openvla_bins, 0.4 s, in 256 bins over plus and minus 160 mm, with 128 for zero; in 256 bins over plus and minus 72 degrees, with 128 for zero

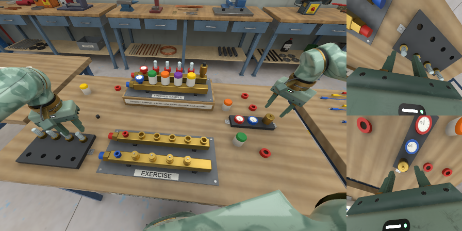R 422 -25 541, -1 64 76, -56 -64 53, 52. L -370 54 488, -1 64 77, -95 24 -21, 43. Base. Head -14 50. Camera 1381, 0 -64 -77

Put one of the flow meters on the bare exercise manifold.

128 128 128 128 128 128 121 129 133 134 128 128 128 99 128 128 128 128 128
